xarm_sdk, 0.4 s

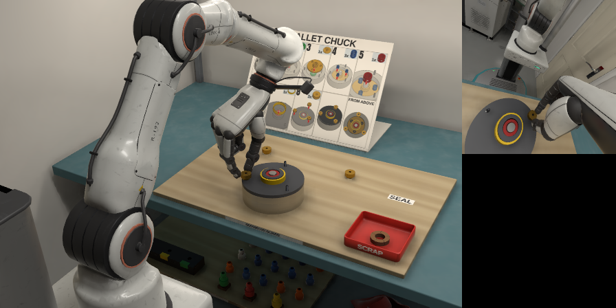R 525 32 89, -1 0 -100, -91 41 1, 3, tips 19 49 176, 22 83 177, 9 64 89, -14 61 79, -31 60 72. Base. Camera -450 -595 776, 72 49 -49, 53 -85 -6
arm.set_servo_cartesian([524.6, 31.8, 89.4, 179.5, 0.0, -114.3])
arm.set_gripper_position(21)
arm.move_thumb(18.6, 49.0, 175.5)
arm.move_index(22.4, 83.1, 177.3)
arm.move_middle(8.9, 64.1, 89.0)
arm.move_ring(-14.0, 61.0, 79.2)
arm.move_little(-31.5, 59.8, 72.0)
base.move(0.0, 0.0, 0.0)

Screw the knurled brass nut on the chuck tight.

arm.set_servo_cartesian([523.2, 24.2, 87.6, 179.9, -0.1, -114.2])
arm.set_gripper_position(52)
arm.move_thumb(19.9, 44.8, 175.2)
arm.move_index(22.2, 86.7, 176.4)
arm.move_middle(8.7, 64.3, 89.3)
arm.move_ring(-14.2, 60.4, 79.7)
arm.move_little(-31.0, 59.9, 72.2)
